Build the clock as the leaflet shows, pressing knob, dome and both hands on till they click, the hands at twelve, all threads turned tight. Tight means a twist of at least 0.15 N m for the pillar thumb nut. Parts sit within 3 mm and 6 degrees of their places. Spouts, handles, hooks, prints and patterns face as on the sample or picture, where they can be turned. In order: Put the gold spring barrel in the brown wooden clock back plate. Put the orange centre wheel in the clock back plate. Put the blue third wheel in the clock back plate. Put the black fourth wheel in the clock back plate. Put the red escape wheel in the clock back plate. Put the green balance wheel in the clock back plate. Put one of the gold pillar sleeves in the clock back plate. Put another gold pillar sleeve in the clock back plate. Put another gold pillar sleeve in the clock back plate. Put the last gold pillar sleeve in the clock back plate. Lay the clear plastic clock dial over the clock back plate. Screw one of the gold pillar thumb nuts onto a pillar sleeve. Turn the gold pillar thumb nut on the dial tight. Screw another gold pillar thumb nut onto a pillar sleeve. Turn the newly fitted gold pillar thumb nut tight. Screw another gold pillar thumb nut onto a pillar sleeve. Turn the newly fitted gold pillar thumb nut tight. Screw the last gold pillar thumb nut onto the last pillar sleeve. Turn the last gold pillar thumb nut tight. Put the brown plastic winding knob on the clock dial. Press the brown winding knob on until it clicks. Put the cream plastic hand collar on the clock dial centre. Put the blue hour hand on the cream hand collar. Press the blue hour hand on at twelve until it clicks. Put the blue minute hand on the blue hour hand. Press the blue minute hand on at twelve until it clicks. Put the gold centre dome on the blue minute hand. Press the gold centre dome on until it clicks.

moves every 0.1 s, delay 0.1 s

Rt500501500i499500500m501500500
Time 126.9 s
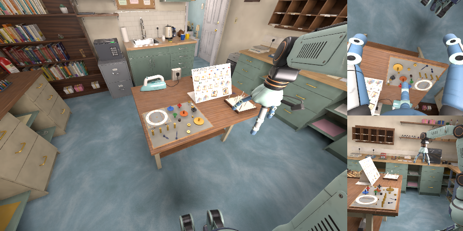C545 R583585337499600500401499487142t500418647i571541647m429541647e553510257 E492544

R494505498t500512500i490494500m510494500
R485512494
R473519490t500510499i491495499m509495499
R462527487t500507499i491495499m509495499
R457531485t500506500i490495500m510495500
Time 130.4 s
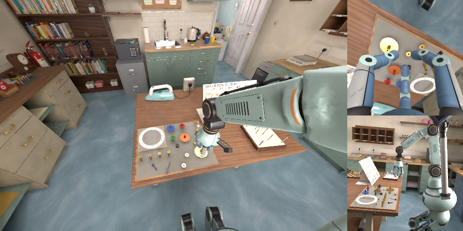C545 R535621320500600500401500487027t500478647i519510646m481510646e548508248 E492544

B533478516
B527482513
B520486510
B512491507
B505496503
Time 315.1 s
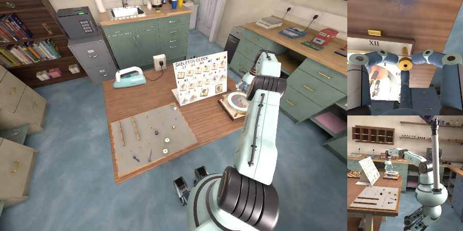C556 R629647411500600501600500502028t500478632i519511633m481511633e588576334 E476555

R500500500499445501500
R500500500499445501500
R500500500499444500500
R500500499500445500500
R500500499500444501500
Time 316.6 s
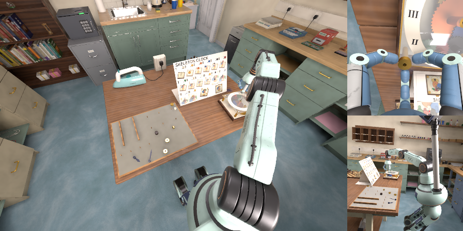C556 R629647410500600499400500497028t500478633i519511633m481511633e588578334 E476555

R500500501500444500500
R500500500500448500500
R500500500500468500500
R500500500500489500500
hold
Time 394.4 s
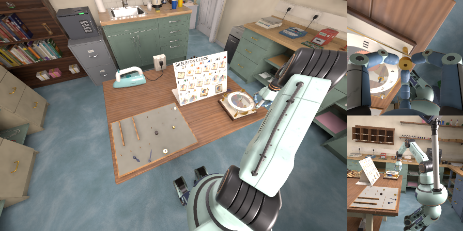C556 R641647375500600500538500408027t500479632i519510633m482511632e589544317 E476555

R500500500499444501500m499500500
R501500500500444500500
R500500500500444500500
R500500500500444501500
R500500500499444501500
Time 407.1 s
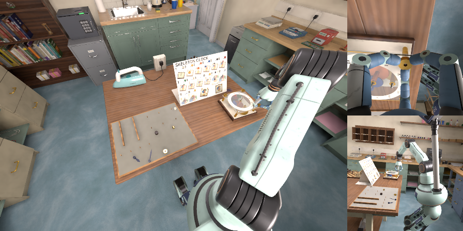C556 R641647375500600500477500403019t500482631i516508632m485508632e590545317 E476555

R500500500500512500500
Rt500503499i495498497m505498497
Rt500502499m504499497
Rt500501499i497499498m503499498
R500499500500497500500t500501500i499499500m501499500
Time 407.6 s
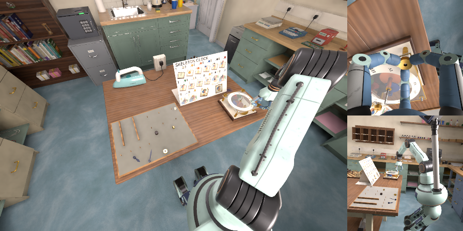C556 R641647375500600500449500414019t500482632i516508632m485509632e589544318 E476555

R500499500499492500500t500499500i501500500m499500500
R500500500499478500500t500497500i502501500m497501500
R500500500500464500500t500497499i502501499m498502499
R501500500500454500500m499502500
R501500500500447500500i501501500m499501500
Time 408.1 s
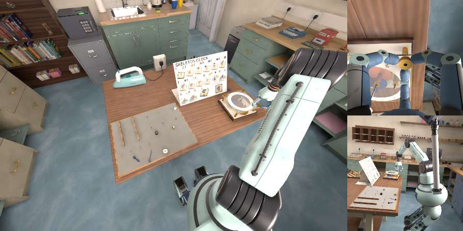C556 R641647375500600500487500401025t500479632i518510632m482510632e589545318 E476555

R500500500500444501500
R500500500499444501500t500499501m499501501
R500500500499444500500
R500500500500445500500
R500500500500445501500
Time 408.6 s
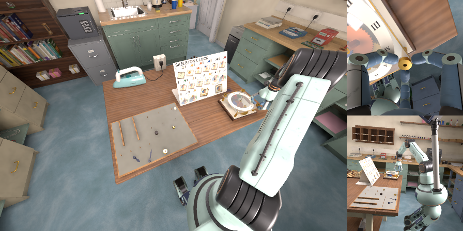C556 R641647375500600500579500439027t500478632i519510632m481511633e590545318 E476555

R500500500500444501500
R500500500499444500500
R500500500499445500500
R500500500500443501500
R500500500500445501500
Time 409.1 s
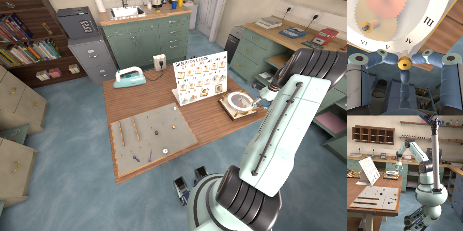C556 R641647375500600500592500539028t500478632i519510632m481511633e590545318 E476555

R500500500500445500500
R500500500500444500500
R500500500499443500500
R500500500499444500500
R500500500499445500500
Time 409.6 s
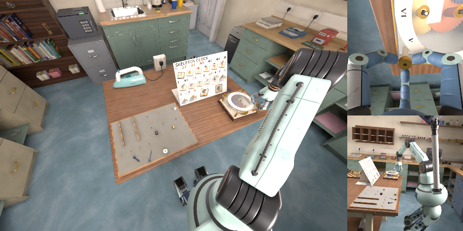C556 R641647375500600500512500599028t500478632i519510632m481511633e590545318 E476555

R500500500500445500500
R500500500500444501500
R500500500499444501500
R500500500499444500500
R499500500500444500500
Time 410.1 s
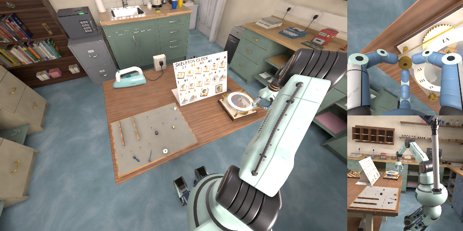C556 R641647375500600500420500560028t500478632i519510632m481511633e590545318 E476555

R500500500500445500500
R500500500500444500500
R500500500499444500500
R500500500499447500500
R500500500500467501500
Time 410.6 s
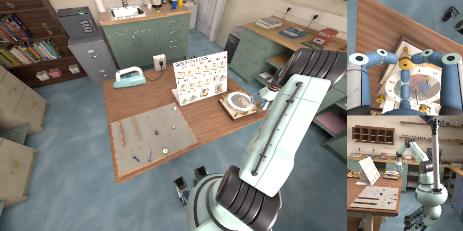C556 R641647375501600500408500461028t500478632i519510632m481511633e589545318 E476555

hold
R500500500500499500500
hold
Rt500505500i496498500m504497500
R500500500500501500500
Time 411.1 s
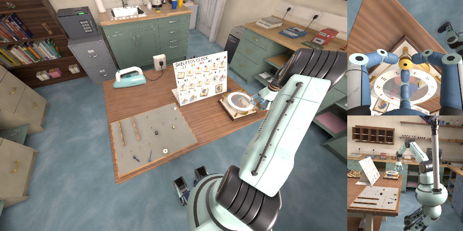C556 R641647375500600500417500445027t500478632i519510632m481511633e590545318 E476555

R500500500500503500500t500505500i496498500m505497500
R500500500500508500500t500499500i500501500m502499500
R500500500500515500500t500500499i497499498m503499498
R500500500500532500500t500503498i494497496m505497496
R501500500500549499500
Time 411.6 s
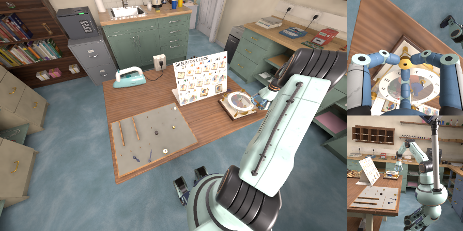C556 R641647375500600500408500461021t500481632i516509632m485510633e590545318 E476555

R501500500500557499500t500504498m505495496
R500500500501557500500i495496497
R500500500501558500500t500504498i494496497m506494496
R500500500500559500500
R500500500500558500500
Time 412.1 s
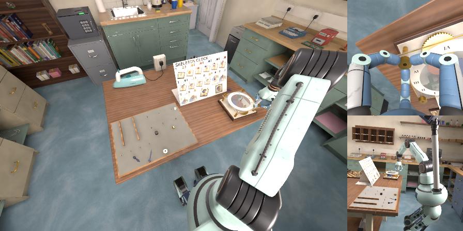C556 R641647375500600500421500561019t500482632i515509632m485509632e590545318 E476555

R500500499500558499500t500505497
R500500499500558499500
R500500500501559500500
R500500500501558500500
R500500499501559500500
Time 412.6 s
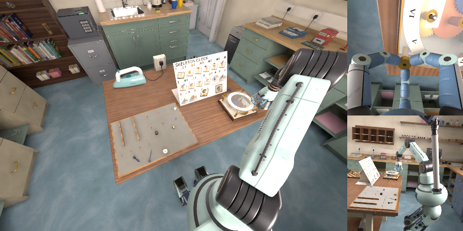C556 R641647375500600500518500598019t500482632i515509632m485509633e590545318 E476555

R500500500500559500500
R499500500500559500500
R499500500500557499500
R499500500500558499500
R499500500501559499500
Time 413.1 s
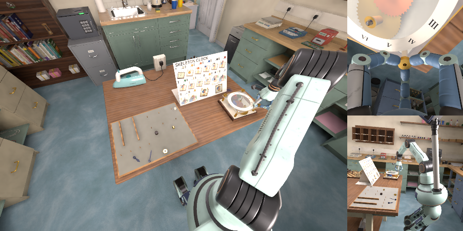C556 R641647375500600500596500528019t500482632i515509632m485509633e590545318 E476555

R499500500501558499500i495495497m506494495
R499500501500558500500
R499500501500559500500
R500500501501558499500
R500500501501557499500
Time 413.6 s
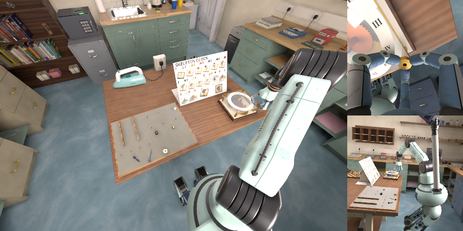C555 R641647375500600500569500427019t500482632i515509632m485509633e590545318 E476555

R500500501500558500500
R500500501500559500500
R500500501500558499500
R500500501500554499500
R500500501500534500500
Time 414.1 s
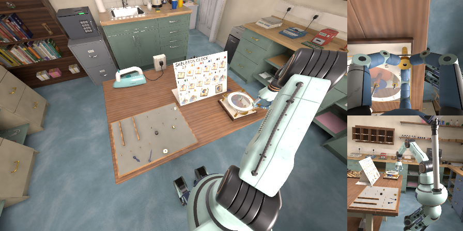C555 R641647375500600500468500405019t500482632i515508632m485509632e590545318 E476555

R501500501500512500500
R501500501500502500500
hold
Rt500504498i496497497m504495497
R501500501500496500500t500501499i499499499m501498499
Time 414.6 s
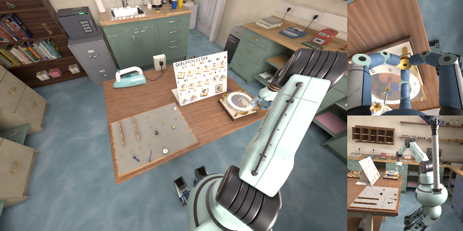C555 R641647375500600500449500414019t500482632i515509632m485509632e590545318 E476555

R501500501500491500500t500499500i501500500m499500500
R501500501500478500500t500497500i503501500m497501500
R500500501500464500500t500496500i503501500m497502500
R500500500500452500500t500497500
R500500499500446501500t500499500
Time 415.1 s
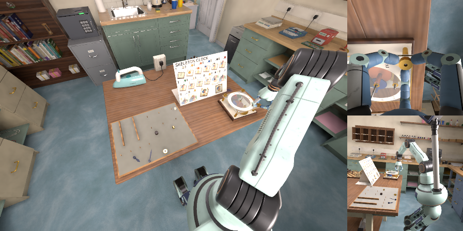C556 R641647375500600500488500401026t500479632i518510633m482510633e589545318 E476555

R500500500499443501500i501501500m499501500
R500500500499443500500
R500500500500442500500t500500501
R500500500500442501500
R500500500500441501500
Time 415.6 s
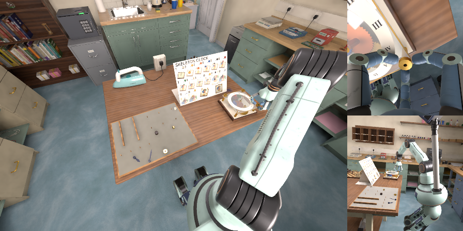C556 R641647375500600500582500442028t500478632i519511633m481511633e590545318 E476555

R500500500500441500500
R500500500500442500500
R500500500499442500500
R500500500499441500500
R500500500499442501500
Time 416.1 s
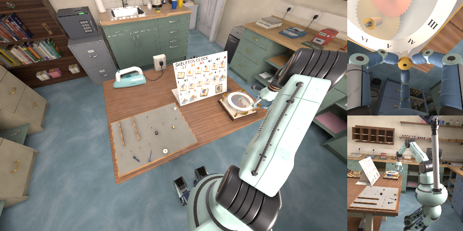C556 R641647375500600500588500547028t500478633i519511633m481512633e590545318 E476555

R500500500499441501500
R500500500500442500500
R500500500500442500500
R500500500499443501500
R500500500499442501500
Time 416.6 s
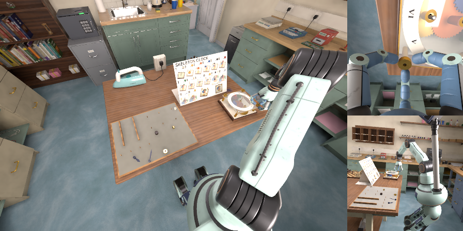C556 R641647375500600500499500600028t500478633i519511633m481512633e590545318 E476555

R500500500500442500500
R500500500500441500500
R500500500499441500500
R500500500499442500500
R500500500500442501500
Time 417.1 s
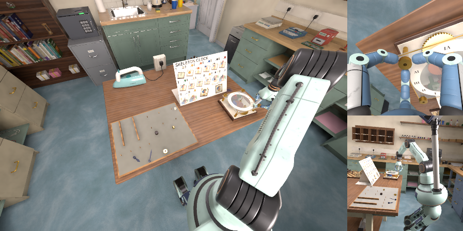C556 R641647375500600499410500544028t500478633i519511633m481512633e590545318 E476555

R500500500500441501500
R500500500500446500500
R500500500500466500500
R500500500500488500500
hold
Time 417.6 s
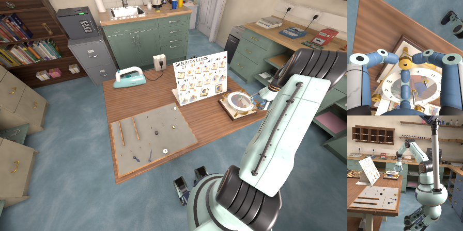C556 R641647375500600500408500462028t500478633i519511633m481512633e590545318 E476555

hold
R500500500500502500500t500505500i496497500m504497500
R500500500500504500500
R500500500500508500500t500505500i496497500m504497500
R500500500500515500500t500499500i500500499m505497500
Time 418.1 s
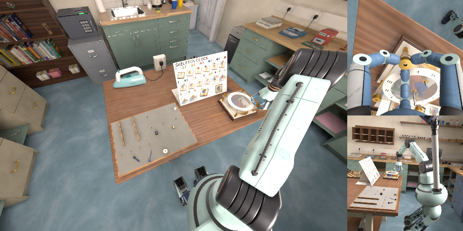C556 R641647375500600500406500465021t500482633i517510633m484510633e590545318 E476555

R500500500500531499500t500502498i496498497m504498497
R500500500500547499500t500504496i492496495m507496494
R500500500501555500500t500506496i491496495m507495494
R500500500501555500500t500506496i491496495m507494494
R500499500500556500500t500507496i491495494m508493494
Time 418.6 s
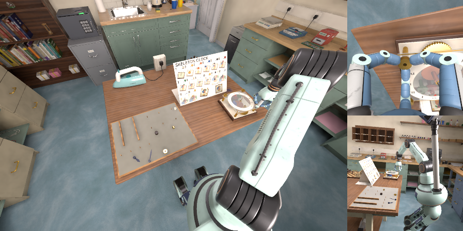C556 R641647375500600500408500539019t500482632i515509632m486509632e590545318 E476555

R500499500500556500500i491495494
R500499500501555499500
R500499500501555499500
R500499500500555500500
R500499500500556500500
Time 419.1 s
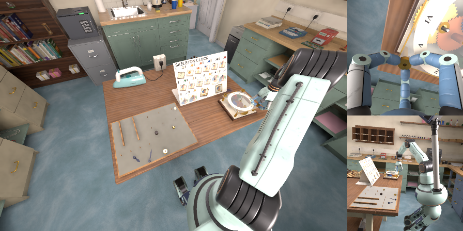C556 R641647375500600500488500599019t500482632i515509632m485509632e590545318 E476555

R500499500501556500500
R500499500501556500500
R500499500500556500500
R499499500500556499500
R499499500500556499500
